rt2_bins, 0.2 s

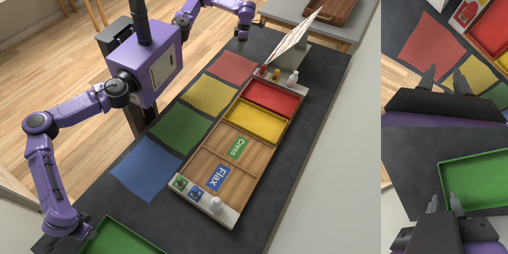R 236 -702 903, 0 1 -100, 100 2 0, 29. L 340 430 991, 0 -1 -100, 39 -92 0, 44. Base. Camera 654 -631 1800, -30 48 -83, 87 50 -3

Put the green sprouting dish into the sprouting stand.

0 128 127 128 128 128 128 175 128 128 128 128 128 128 136 128 128 128
